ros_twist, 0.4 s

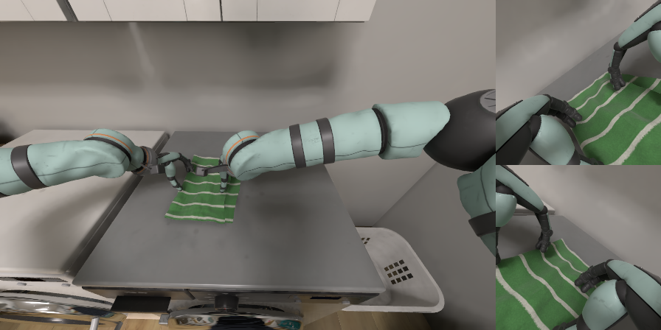R 576 76 119, 0 28 -96, 99 14 4, 59, tips 13 4 105, 18 75 106, 3 75 105. L 581 184 120, 1 -28 -96, -99 15 -5, 59, tips 12 -4 105, 18 -75 106, 3 -75 105. Base. Head 0 24. Camera 247 1 467, 75 0 -67, 0 -100 0

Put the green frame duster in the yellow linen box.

right_twist: {linear: {x: 0.000, y: 0.001, z: -0.005}, angular: {x: 0.00, y: 0.00, z: -0.02}}
right_gripper: {position: 0.059}
right_thumb: {thumb_x: 0.000, thumb_y: 0.000, thumb_z: 0.000}
right_index: {index_x: 0.000, index_y: 0.000, index_z: 0.000}
right_middle: {middle_x: 0.000, middle_y: 0.000, middle_z: 0.000}
left_twist: {linear: {x: -0.001, y: -0.001, z: -0.004}, angular: {x: 0.00, y: 0.00, z: 0.00}}
left_gripper: {position: 0.060}
left_thumb: {thumb_x: 0.000, thumb_y: 0.000, thumb_z: 0.000}
left_index: {index_x: 0.000, index_y: 0.000, index_z: 0.000}
left_middle: {middle_x: 0.000, middle_y: 0.000, middle_z: 0.000}
cmd_vel: {linear: {x: 0.000, y: 0.000}, angular: {z: 0.000}}
head: {pan: 0.00, tilt: 0.00}
